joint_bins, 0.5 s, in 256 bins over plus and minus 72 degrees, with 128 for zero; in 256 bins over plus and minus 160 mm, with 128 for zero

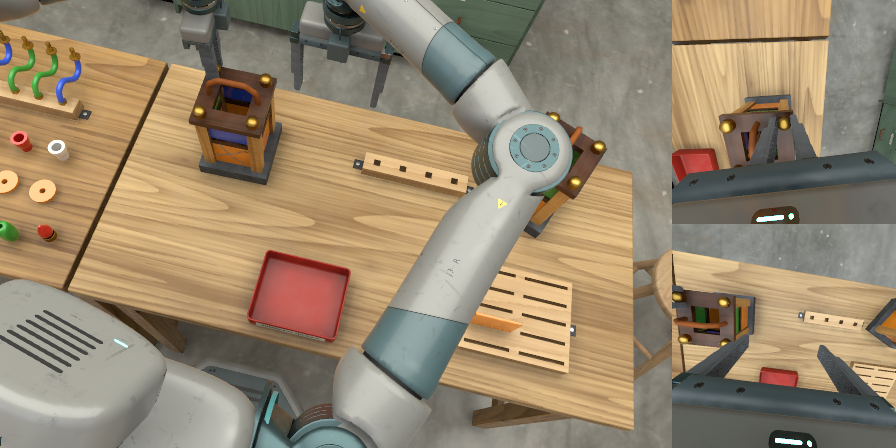R joints 106 25 -90 82 -77 98 -122, 665 -124 296, 0 0 -100, 0 -100 0, 128. L joints 111 19 -117 73 115 -78 143, 717 131 210, 0 0 -100, 99 11 0, 24. Torso joints 699. Base. Camera 74 -196 1053, 41 2 -91, 22 -97 8

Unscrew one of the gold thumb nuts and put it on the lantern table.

128 128 128 128 128 128 128 255 124 130 136 128 122 123 57 72 128 128 128 128
